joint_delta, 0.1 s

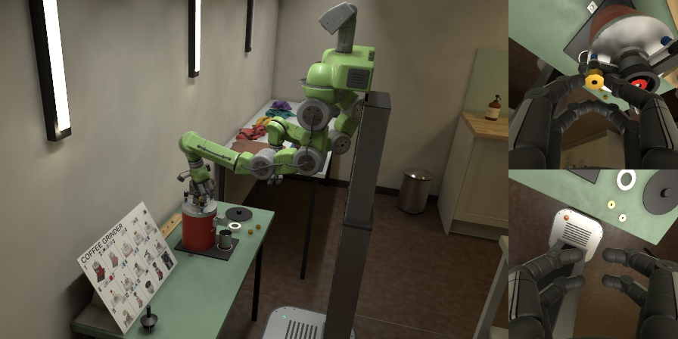R joints -35 -60 71 101 122 146 -138, 259 -71 1020, 0 0 -100, 42 -91 0, 20, tips 19 -18 131, 18 18 130, -18 18 130, -18 -18 130. L joints -5 1 59 42 135 146 -95, 500 107 994, -20 -19 -96, 69 -72 0, 18, tips 19 18 146, 18 -16 146, -18 -5 143, -18 6 143. Torso joints 848. Base. Camera -53 1595 1811, 21 -89 -40, -96 -26 7

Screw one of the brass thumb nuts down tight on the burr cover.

R501501501499500500499499t500500500i500500500m500500500r500500500 L492511523445477501389485t500474487i500535480m500524485r500476485
